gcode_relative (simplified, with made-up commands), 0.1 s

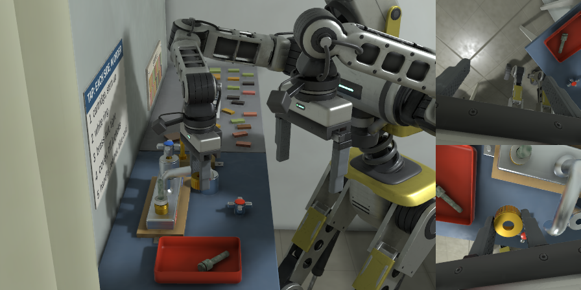R 453 -60 125, 0 -1 -100, -17 -99 1, 38. L 478 292 316, 0 0 -100, 0 -100 0, 110. Base. Camera 1023 858 728, -50 -75 -43, -83 56 0

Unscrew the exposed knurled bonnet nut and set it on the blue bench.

T1 G91 G1 X-2.2 Y2.3 Z-21.4 A0.1 B-0.4 C-5.9 S0.4
